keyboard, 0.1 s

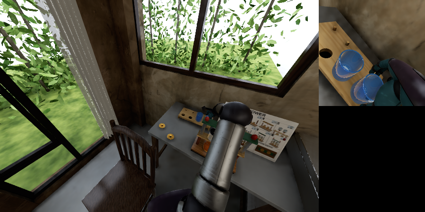R 430 665 666, 0 100 0, 25 0 97, 69, tips 15 5 125, 24 88 126, 6 89 125, -9 40 66, -21 39 60. Base. Camera 1530, 0 62 79, 100 0 0

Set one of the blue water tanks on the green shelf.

> x3 thumb 0 5 0 index 0 -5 0 middle 0 -5 0
